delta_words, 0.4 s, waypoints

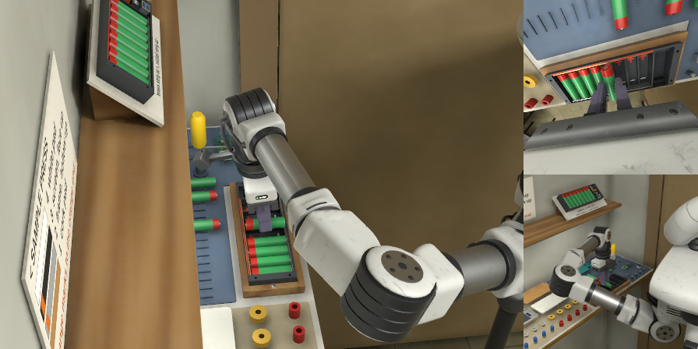R 3 972 937, 10 100 1, -11 0 99, 17. Camera 1021, 0 68 73, 100 0 0

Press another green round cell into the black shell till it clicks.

R down 11 tipaway 0 open 10
